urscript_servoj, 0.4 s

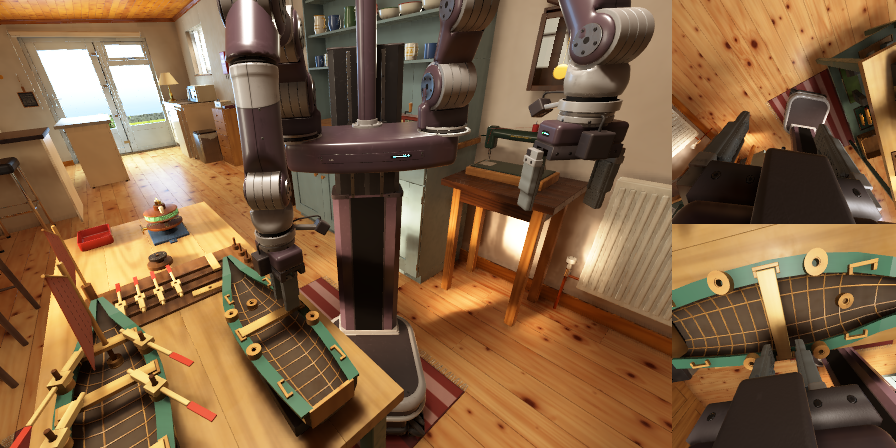R joints -1 43 25 101 0 11 51, 418 -182 128, 1 0 -100, -77 -64 -1, 32. L joints 16 16 20 107 0 37 -16, 405 288 309, 0 0 -100, 0 -100 0, 94. Torso joints 819. Base. Camera 872 -42 519, -89 -7 -46, -4 100 -6
servoj([-0.0179, 0.7525, 0.4382, 1.7590, 0.0078, 0.1840, 0.8909]) # right
rq_move(168) # right
servoj([0.2814, 0.2862, 0.3417, 1.8692, 0.0006, 0.6450, -0.2820]) # left
rq_move(0) # left
set_torso([0.819])
set_base([0.000, 0.000, 0.0000])

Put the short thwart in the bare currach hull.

servoj([0.1099, 0.5685, 0.4722, 1.9438, 0.0059, 0.1530, 0.9835]) # right
rq_move(160) # right
servoj([0.2806, 0.2860, 0.3416, 1.8692, 0.0002, 0.6451, -0.2809]) # left
set_base([0.000, 0.000, 0.0001])
